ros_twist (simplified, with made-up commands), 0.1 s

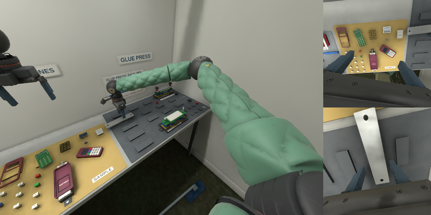R 803 5 58, 0 0 -100, 94 34 0, 60. L 677 300 322, 0 0 -100, 0 -100 0, 110. Base. Camera 145 -30 550, 75 -31 -59, -38 -92 1

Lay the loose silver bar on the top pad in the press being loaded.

right_twist: {linear: {x: -0.002, y: 0.002, z: -0.057}, angular: {x: 0.00, y: 0.00, z: 0.00}}
right_gripper: {position: 0.060}
left_twist: {linear: {x: 0.000, y: 0.000, z: 0.000}, angular: {x: 0.00, y: 0.00, z: 0.00}}
left_gripper: {position: 0.110}
cmd_vel: {linear: {x: 0.000, y: 0.000}, angular: {z: 0.00}}
